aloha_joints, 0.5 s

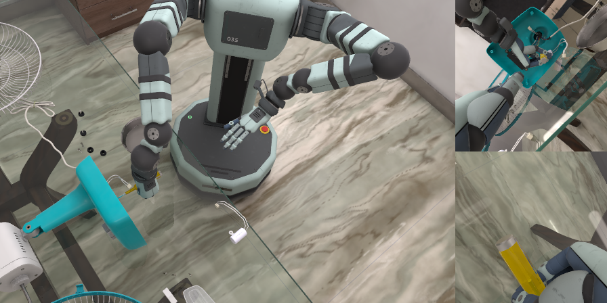R joints 114 4 18 64 34 -44 -70, 566 -229 56, -38 -52 -76, 55 54 -64, 0, tips 14 35 103, 15 42 104, 5 39 51, -9 36 47. L joints 121 33 44 144 15 49 -50, 386 36 101, 23 -18 -96, -74 60 -29, 24, tips 47 -87 62, 23 -122 80, 4 -126 90, -15 -121 82. Torso joints 638. Camera 1059 -27 1133, -51 3 -86, -13 99 11
[2.105, 0.575, 0.769, 2.515, 0.265, 0.853, -0.865, 0.30, 0.047, -0.087, 0.062, 0.023, -0.122, 0.080, 0.004, -0.126, 0.090, -0.015, -0.121, 0.082, 1.988, 0.074, 0.321, 1.118, 0.598, -0.775, -1.225, 0.00, 0.014, 0.035, 0.103, 0.015, 0.042, 0.104, 0.005, 0.039, 0.051, -0.009, 0.036, 0.047, 0.638]

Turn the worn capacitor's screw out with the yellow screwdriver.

[2.100, 0.571, 0.770, 2.511, 0.264, 0.855, -0.866, 0.30, 0.047, -0.087, 0.063, 0.023, -0.122, 0.080, 0.004, -0.129, 0.086, -0.015, -0.121, 0.082, 1.644, -0.226, -0.220, 0.520, 0.517, -1.414, -1.218, 0.00, 0.017, 0.064, 0.086, 0.020, 0.017, 0.088, 0.005, 0.038, 0.052, -0.009, 0.036, 0.047, 0.639]
